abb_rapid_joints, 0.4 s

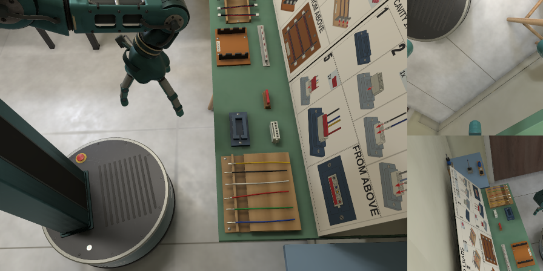R joints -1 7 67 1 -114 1, 330 4 798, 0 0 -100, 100 0 0, 148, tips 0 -84 153, 73 42 153, -73 42 153. Torso joints 835. Base. Camera 353 -474 1409, 8 47 -88, 96 -27 -5
MoveAbsJ [-0.8,7.4,66.5,0.5,-113.8,0.8], vmax, fine, tool0;
g_MoveTo 147.8;
Set_thumb [0.0,-84.1,152.6];
Set_index [72.7,42.0,152.6];
Set_middle [-72.7,42.0,152.6];
Set_torso [834.6];
Set_base [0.0,0.0,0.0];

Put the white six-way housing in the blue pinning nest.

MoveAbsJ [-2.2,5.3,71.9,-3.6,-114.1,-5.0], vmax, fine, tool0;
g_MoveTo 133.1;
Set_thumb [0.0,-72.1,152.5];
Set_index [62.7,36.0,152.6];
Set_middle [-62.7,36.0,152.6];
